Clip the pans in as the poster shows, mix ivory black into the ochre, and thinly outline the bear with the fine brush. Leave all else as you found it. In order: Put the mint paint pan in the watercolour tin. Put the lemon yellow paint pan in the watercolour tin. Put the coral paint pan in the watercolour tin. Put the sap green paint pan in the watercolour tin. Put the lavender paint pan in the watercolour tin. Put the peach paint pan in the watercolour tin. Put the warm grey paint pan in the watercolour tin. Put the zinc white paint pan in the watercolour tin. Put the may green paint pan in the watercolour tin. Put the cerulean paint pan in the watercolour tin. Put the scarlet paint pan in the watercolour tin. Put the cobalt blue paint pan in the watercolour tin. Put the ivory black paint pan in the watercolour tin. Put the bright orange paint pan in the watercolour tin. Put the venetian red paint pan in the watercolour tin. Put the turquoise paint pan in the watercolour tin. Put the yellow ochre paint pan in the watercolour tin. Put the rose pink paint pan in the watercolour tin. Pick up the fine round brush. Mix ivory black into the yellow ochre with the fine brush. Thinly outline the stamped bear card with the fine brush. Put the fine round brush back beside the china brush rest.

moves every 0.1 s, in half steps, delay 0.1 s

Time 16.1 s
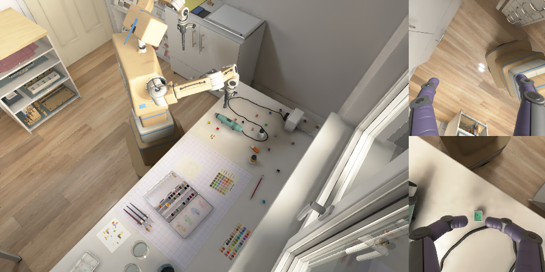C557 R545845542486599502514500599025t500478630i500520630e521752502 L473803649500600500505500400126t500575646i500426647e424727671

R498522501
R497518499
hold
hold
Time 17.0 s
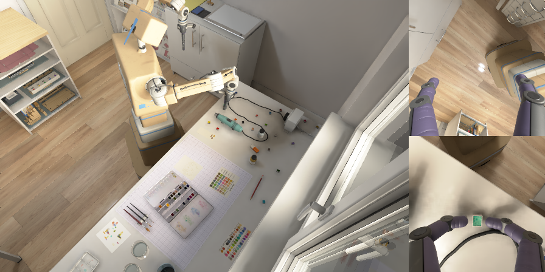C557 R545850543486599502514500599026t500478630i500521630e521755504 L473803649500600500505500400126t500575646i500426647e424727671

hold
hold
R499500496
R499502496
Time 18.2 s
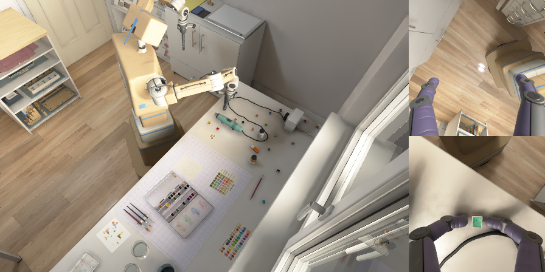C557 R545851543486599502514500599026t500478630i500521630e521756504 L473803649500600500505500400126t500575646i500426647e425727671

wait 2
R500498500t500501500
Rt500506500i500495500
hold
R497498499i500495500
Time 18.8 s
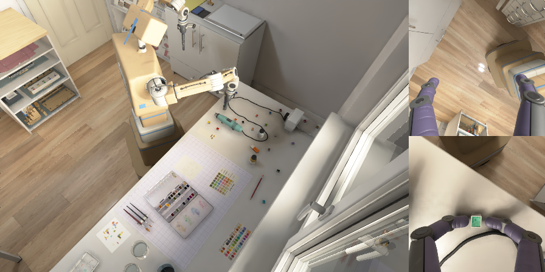C557 R546851543486599502514500599020t500482630i500519630e521756505 L473803649500600500505500400126t500575646i500426647e425727671

Rt500503500i500495500
Ri500495500
Rt500503500i500495500
Rt500499499i500499499
hold
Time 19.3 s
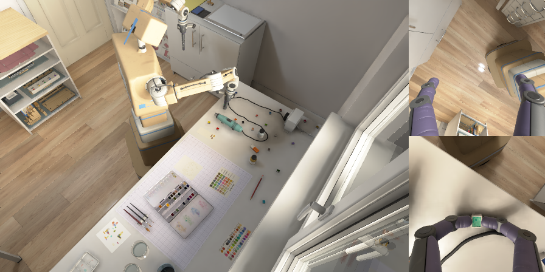C557 R546851543486599502514500599012t500485630i500514631e521756505 L473803649500600500505500400126t500575646i500426647e425727671

hold
Rt500502500i500498500
Ri500498500
hold
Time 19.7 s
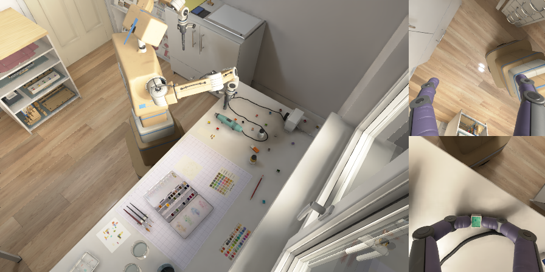C557 R546851543486599502514500599013t500484629i500514630e521756505 L473803649500600500505500400126t500575646i500426647e425727671

hold
R499480498i500498499
R499458498
R497432497
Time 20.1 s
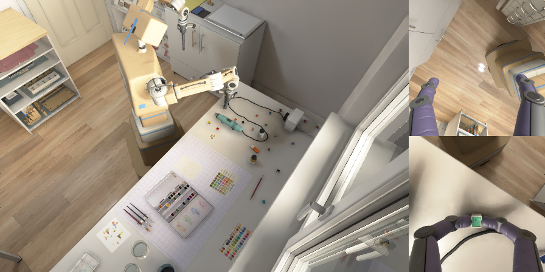C557 R546849543486599502514500599013t500484630i500514631e521755505 L473803649500600500505500400126t500575646i500426647e425727671

R497418497
R497428497
R497442499
R497468497
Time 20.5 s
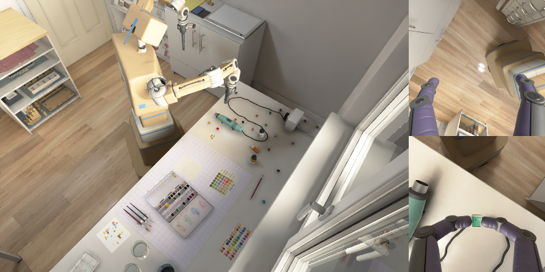C557 R546835543487599502514499599013t500484630i500514631e520746502 L473803649500600500505500400126t500575646i500426647e425727671

hold
hold
hold
R497498499
hold
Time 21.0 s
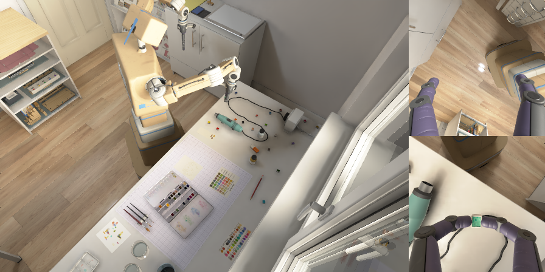C557 R546832543486599502514500599013t500484630i500514631e519744503 L473803649500600500505500400126t500575646i500426647e425727671

B499498498
B494492492
B487484483
B480476474
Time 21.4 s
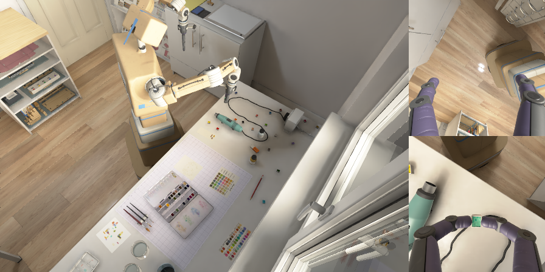C557 R545832537486599502516500599013t500484630i500514631e517744496 L474804645500600500503500400126t500575646i500426647e426727667

B474468465
B468461457
B463456451
B460452447
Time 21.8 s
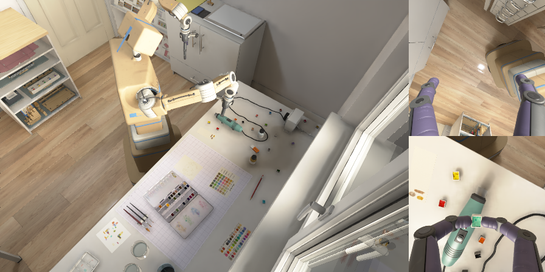C557 R538832508487599504526500597013t500484630i500514631e509744475 L479803622500600500493500400126t500575646i500426647e432727652

B457449443
B453446440
B454446440
B456447442
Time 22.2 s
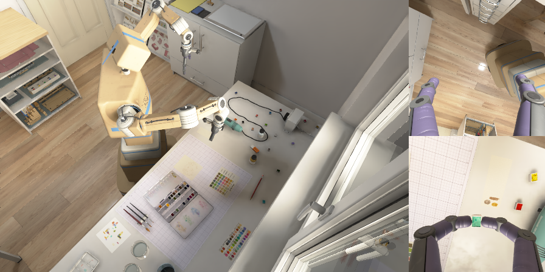C557 R521832463487599506541500591013t500484630i500514631e487744436 L481803585500600500477500403126t500575646i500426647e440727623

B457449443
B460453448
B465458454
B471465462
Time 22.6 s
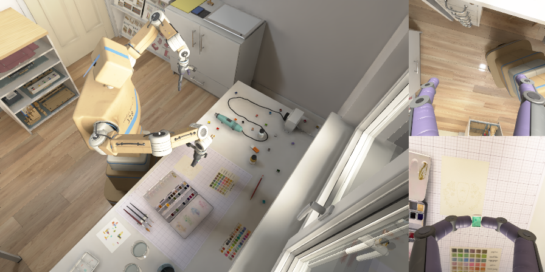C557 R498832422489599508555499584013t500484630i500514631e460744400 L477803549500600500462500407126t500575646i500426647e443727593

B477472469
B484480478
B491488487
hold
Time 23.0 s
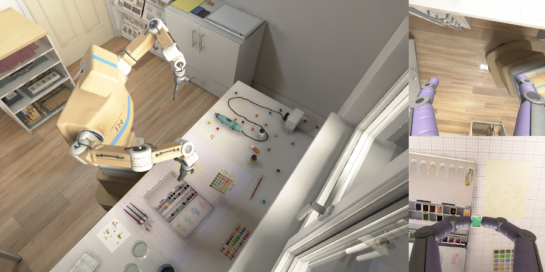C557 R484832402489599509562500579013t500484630i500514631e441744381 L473803530500600500454500411126t500575646i500426647e443727573

hold
hold
hold
hold
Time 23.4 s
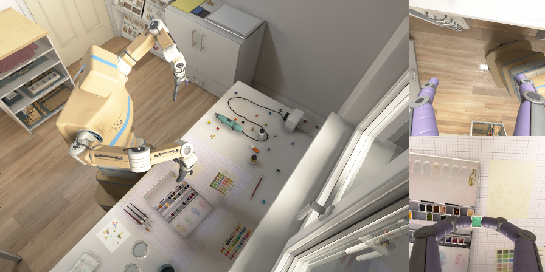C557 R484832402489599509562500579013t500484630i500514631e440744380 L474804530500600500454500411126t500575646i500426647e443727573

hold
hold
R493500477500502500500
R489502451500504500500
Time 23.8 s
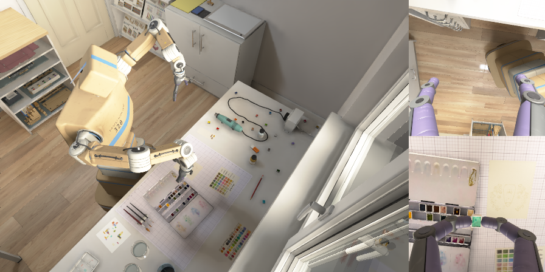C557 R484832402489599509562500579013t500484630i500514631e440744380 L474803530500600500454500411126t500575646i500426647e443727573

R485506420500506500500
R483508403500506500500
R483510393500506500500
R484510395500508500500
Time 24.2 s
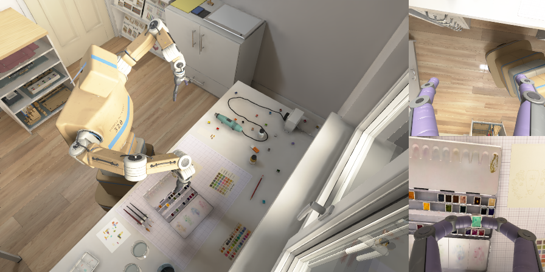C557 R481834385489599509565500576013t500484630i500514631e437745371 L474803530500600500454500411126t500575646i500426647e443727573

R482512402500508500500
R484514416497506499500
R490518442497504499500
R494518470
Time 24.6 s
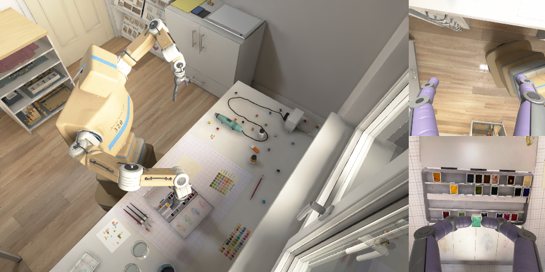C557 R479837366490599510568500573013t500484630i500514631e433747362 L474803530500600500454500411126t500575646i500426647e443727573

R495512487e505524502
Re505518502
hold
hold
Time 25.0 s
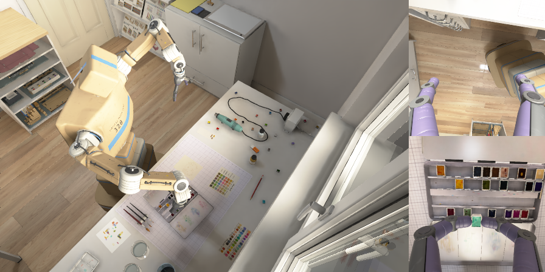C557 R479840363490599509569500573013t500484630i500514631e433751360 L474803530500600500454500411126t500575646i500426647e443727573

hold
hold
R496512501
R496526501
R498532501
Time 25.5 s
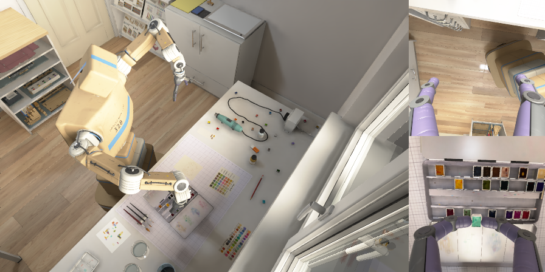C557 R478842363490599509569500573013t500484630i500514631e433751360 L474803530500600500454500411126t500575646i500426647e443727573

R497528499
R496520500
R496512501
hold
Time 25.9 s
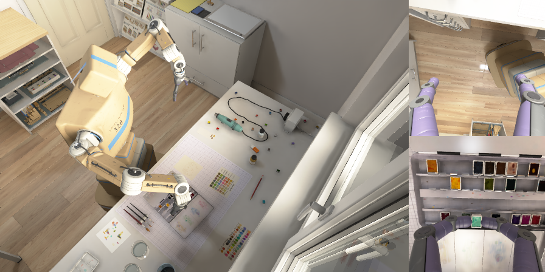C557 R479847363490599509569500573013t500484630i500514631e434755361 L474803530500600500454500411126t500575646i500426647e443727573

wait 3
R496498500
hold
hold
R496496500
hold
hold
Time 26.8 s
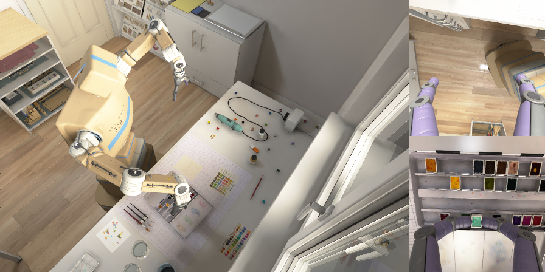C557 R478848363490599509569500573012t500485630i500514631e434756361 L474803530500600500454500411126t500575646i500426647e443727573

R496498501
Rt500501500i500499500
Rt500499500i500501500
Rt500497500i500503500
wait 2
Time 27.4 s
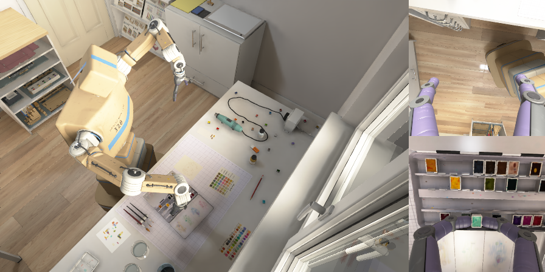C557 R478848363490599509569500573015t500484630i500515631e434756361 L474803530500600500454500411126t500575646i500426647e443727573

hold
Rt500499500
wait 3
R496494501t500502500i500498499
R496490501t500504499i500495498
Rt500505500i500495500
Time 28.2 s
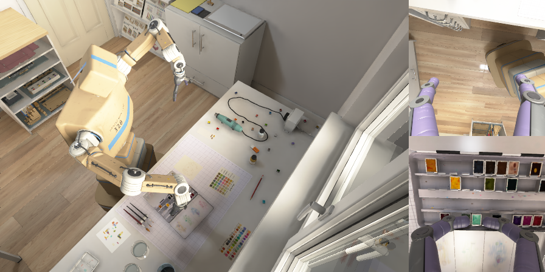C557 R478848363490599509569500573018t500482630i500516631e434756361 L474803530500600500454500411126t500575646i500426647e443727573

R496494500t500504500
Rt500503501
Rt500500499i500498499
Rt500503500i500495500
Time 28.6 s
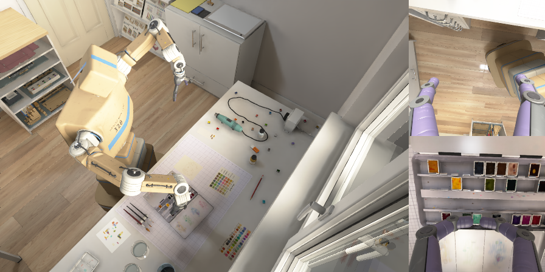C557 R478847363490599509569500573008t500487630i500512631e434755360 L474803530500600500454500411126t500575646i500426647e443727573

Rt500504500
Ri500496501
Rt500504500i500496500
Rt500504500
